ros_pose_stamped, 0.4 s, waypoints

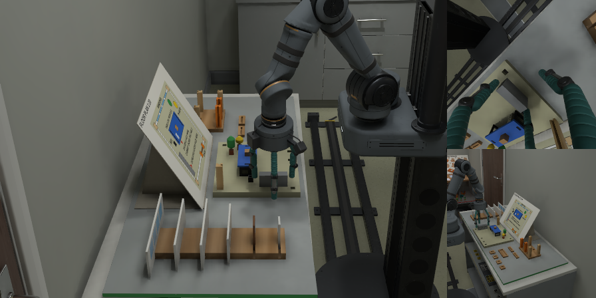R 348 230 57, 0 -14 -99, -4 99 -14, 102. Base. Camera 334 1670 958, 9 -87 -48, -100 -8 -4
pose: {position: {x: 0.3475, y: 0.2302, z: 0.0568}, orientation: {x: 0.018, y: -0.997, z: 0.069, w: 0.001}}
gripper: {position: 0.1021}
base: {forward: 0.0000, left: 0.0000, turn_left: 0.000}

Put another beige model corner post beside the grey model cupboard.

pose: {position: {x: 0.3494, y: 0.2268, z: 0.1075}, orientation: {x: 0.018, y: -0.997, z: 0.069, w: 0.000}}
gripper: {position: 0.0620}
base: {forward: 0.0000, left: -0.0002, turn_left: 0.000}
